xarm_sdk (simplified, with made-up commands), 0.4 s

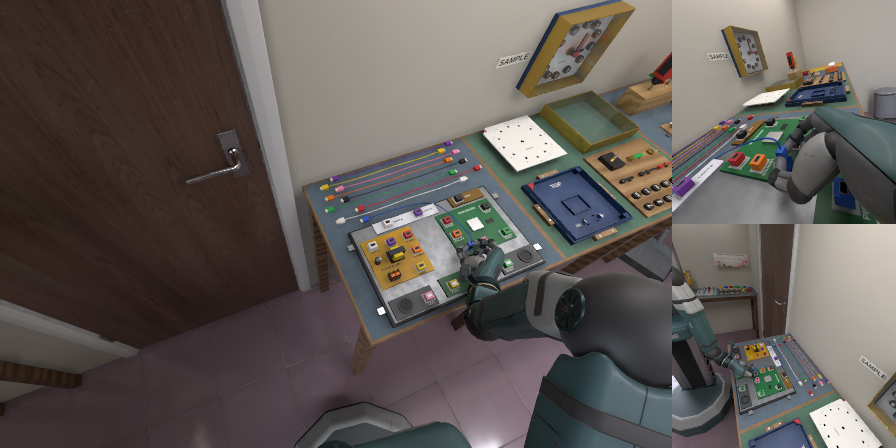R 365 541 21, -11 84 -53, 98 18 9, 2, tips 19 35 107, 18 59 108, 6 45 63. Base. Head 77 58. Camera -45 239 743, 12 51 -85, 98 -22 0
arm.set_servo_cartesian([365.1, 540.5, 21.3, 170.3, -57.7, 108.6])
arm.set_gripper_position(22)
arm.move_thumb(18.8, 34.6, 106.8)
arm.move_index(18.1, 59.0, 107.8)
arm.move_middle(6.5, 45.1, 62.7)
base.move(0.0, 0.0, 0.0)
head.move(77.3, 58.4)

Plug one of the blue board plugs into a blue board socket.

arm.set_servo_cartesian([365.0, 540.7, 24.3, 170.5, -57.6, 108.5])
arm.set_gripper_position(73)
arm.move_thumb(18.9, 30.5, 107.8)
arm.move_index(18.1, 63.0, 107.9)
arm.move_middle(6.4, 45.3, 63.3)
head.move(77.2, 58.4)
